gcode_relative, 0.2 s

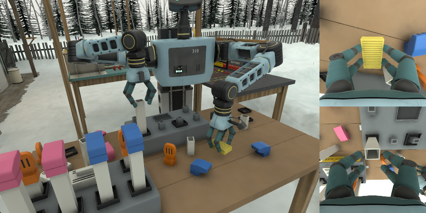R 348 -277 239, -1 1 -100, -17 99 1, 44, tips 19 -30 131, 19 30 131, -19 28 131, -19 -28 131. L 470 3 67, 1 0 -100, 40 -92 0, 40, tips 19 27 130, 19 -29 131, -19 -29 131, -19 27 131. Base. Camera 1020 -345 505, -90 19 -40, 22 97 -4

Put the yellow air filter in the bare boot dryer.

T1 G91 G1 X6.9 Y-13.8 Z22.5 A-0.2 B-0.1 C-4.9 S43.2
T2 G91 G1 X-22.5 Y-10.8 Z25.6 A-0.1 B0.1 C16.9 S24.5
